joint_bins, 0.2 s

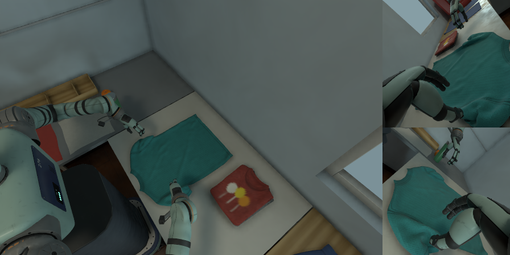R joints 33 60 -46 112 98 -53 -17, 404 -154 113, 2 13 -99, 31 94 13, 46, tips 13 10 104, 18 69 105, 3 68 106. L joints 7 48 -13 123 83 -73 3, 386 210 126, 6 -12 -99, -63 77 -13, 48, tips 13 -9 105, 18 -70 105, 4 -69 105. Torso joints 293. Base. Camera 347 -417 980, 28 49 -83, 84 -54 -3

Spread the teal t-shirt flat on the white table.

136 123 124 111 156 109 92 145 128 128 128 128 128 128 128 128 128 136 133 123 119 144 123 112 152 128 128 128 128 128 128 128 128 128 128 128 128 128
